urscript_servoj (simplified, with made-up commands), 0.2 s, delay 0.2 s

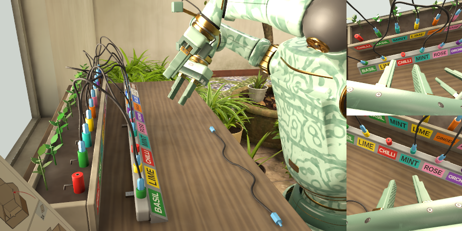R joints 137 39 -99 127 103 -84 82, 538 -86 141, 55 21 -81, 53 -83 14, 36. L joints 149 23 -97 103 120 -93 83, 579 37 252, 60 -10 -79, -39 -90 -18, 36. Torso joints 135. Base. Camera 709 773 437, -17 -91 -37, -98 18 1
right: servoj([2.3922, 0.6760, -1.7193, 2.2162, 1.7933, -1.4723, 1.4345])
right: rq_move(171)
left: servoj([2.6053, 0.3963, -1.6951, 1.8022, 2.0883, -1.6238, 1.4559])
left: rq_move(171)
set_torso([0.135])
set_base([0.000, 0.000, 0.0000])

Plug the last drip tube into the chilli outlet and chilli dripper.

right: servoj([2.4891, 0.5928, -1.7324, 2.1755, 2.1268, -1.6135, 1.2636])
left: servoj([2.6470, 0.4518, -1.7041, 1.8590, 2.3598, -1.7922, 1.2632])
